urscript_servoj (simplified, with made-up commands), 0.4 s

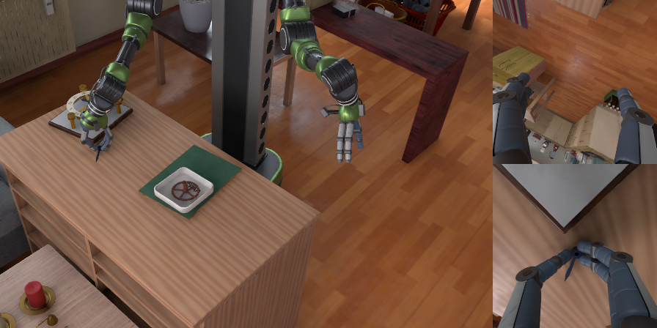R joints -12 33 36 -41 -49 -108, 669 -149 815, -1 0 -100, -78 62 1, 7, tips 0 -12 143, 12 12 145, -12 12 145. L joints 41 35 74 -29 -110 -44, 531 685 1057, 33 34 -88, -94 6 -33, 126, tips 0 75 145, 12 -74 147, -12 -74 147. Torso joints 746. Base. Camera 1762 930 2073, -67 -32 -67, -46 89 4
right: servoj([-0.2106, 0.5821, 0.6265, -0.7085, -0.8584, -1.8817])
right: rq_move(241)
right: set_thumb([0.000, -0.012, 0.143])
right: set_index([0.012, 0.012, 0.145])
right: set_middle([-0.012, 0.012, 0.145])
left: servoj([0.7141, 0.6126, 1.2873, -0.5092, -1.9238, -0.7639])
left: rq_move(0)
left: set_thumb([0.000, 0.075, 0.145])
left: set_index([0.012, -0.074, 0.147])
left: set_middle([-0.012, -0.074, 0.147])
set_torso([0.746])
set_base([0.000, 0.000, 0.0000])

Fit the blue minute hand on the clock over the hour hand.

right: servoj([-0.2040, 0.4783, 0.9248, -0.6258, -1.0256, -2.0147])
right: rq_move(255)
right: set_thumb([0.000, -0.008, 0.142])
right: set_index([0.012, 0.008, 0.144])
right: set_middle([-0.012, 0.008, 0.144])
left: servoj([0.7153, 0.6108, 1.2924, -0.5090, -1.9256, -0.7661])
set_base([0.000, 0.000, -0.0003])
